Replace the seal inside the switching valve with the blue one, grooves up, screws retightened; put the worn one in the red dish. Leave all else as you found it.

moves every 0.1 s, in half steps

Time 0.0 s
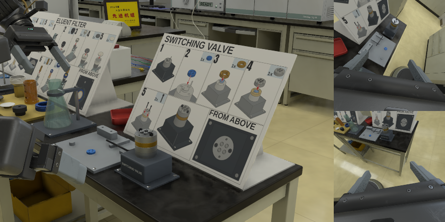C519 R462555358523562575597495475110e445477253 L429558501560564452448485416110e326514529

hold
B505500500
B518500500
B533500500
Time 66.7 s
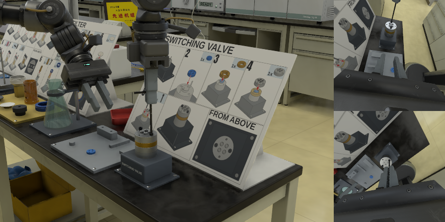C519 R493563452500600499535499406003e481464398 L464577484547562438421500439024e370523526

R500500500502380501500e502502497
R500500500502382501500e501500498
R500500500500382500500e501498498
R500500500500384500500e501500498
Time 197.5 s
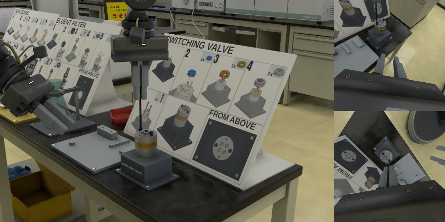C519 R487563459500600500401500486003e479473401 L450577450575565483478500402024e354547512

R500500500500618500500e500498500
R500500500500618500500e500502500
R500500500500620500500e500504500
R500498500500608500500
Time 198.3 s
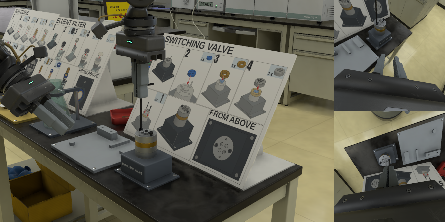C519 R487562459500600500431500573003e479473402 L450577450575565483478500402024e354547512

R498498499500386500500
R500500497500382500500
R500500500500382500500
R500500500500382500500
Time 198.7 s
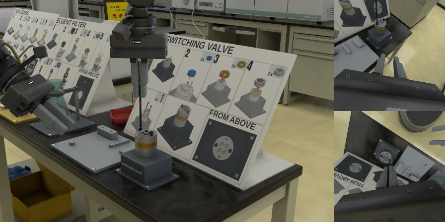C519 R487562458500600500400500500003e478469402 L450577450575565483478500402024e354547512

R500498500500382500500e490468507
R500498500500384500500
R500498500500382500500e493478502
R498500499500382500500e500496500
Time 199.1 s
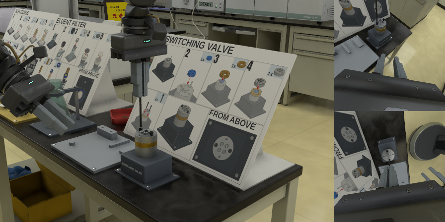C519 R487562459500600500433500426003e476463403 L450577450575565483478500402024e354547512

R500500500500382500500e501500498
R501500498500384500500e501500498
R500500500500382500500e501502498
R500498500501382498500e501498498
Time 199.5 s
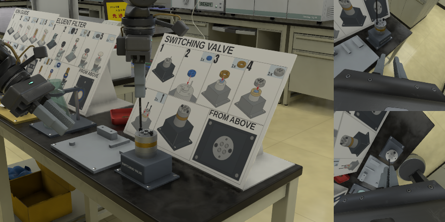C519 R487562458500600500510500401003e477463403 L450577450575565483478500402024e354547512

R500500500500382500500e500500500
R500500500500382500500e500500500
R500500500500382500500e501500498
R500500500500384500500e500500500
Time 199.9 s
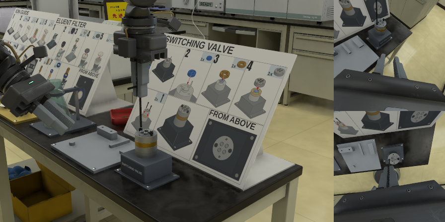C519 R487562458500600500580500440003e476463403 L450577450575565483478500402024e354547512

R500500500500382500500e500500500
R498500499500382500500e500500500
R498500499500382500500e501502498
R500500500500382500500e501500498
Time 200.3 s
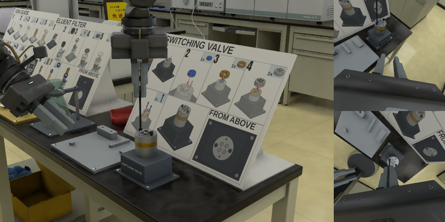C519 R487562458500600500598500520003e476463403 L450577450575565483478500402024e354547512

R500500500500382500500e499498502
R500500500500384500500e500500500
R500500500500396500500
R501500498500416500500
